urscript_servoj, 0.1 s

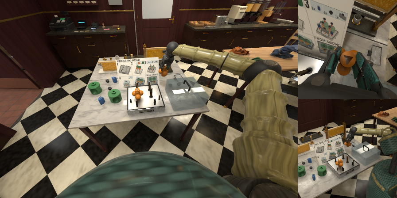R joints 98 43 82 88 76 66 44, 955 -234 233, 49 4 -87, 8 -100 0, 43. Torso joints 631. Base. Camera 130 -8 699, 68 -7 -73, -10 -100 0
servoj([1.7144, 0.7506, 1.4274, 1.5281, 1.3303, 1.1448, 0.7709])
rq_move(158)
set_torso([0.631])
set_base([0.000, 0.000, 0.0000])

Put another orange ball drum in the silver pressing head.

servoj([1.7514, 0.7618, 1.4175, 1.6516, 1.3111, 1.1997, 0.9055])
rq_move(180)
set_base([0.000, 0.000, -0.0001])
